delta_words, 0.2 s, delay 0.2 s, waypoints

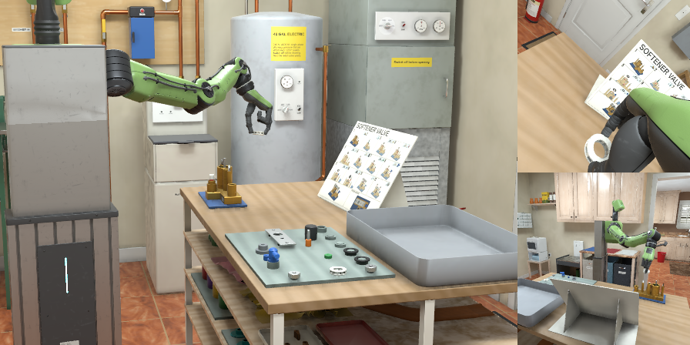R -1 336 2595, -8 98 -17, 97 12 22, 21, tips 15 22 124, 15 73 125, 6 44 67, -10 41 60. Base. Camera 1401, 0 18 98, 100 0 0

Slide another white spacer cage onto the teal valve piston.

R left 79 down 44 away 29 tipaway 3 cw 1 tipright 2 close 15t500505499i501495499m500500500r500500500 B500500499
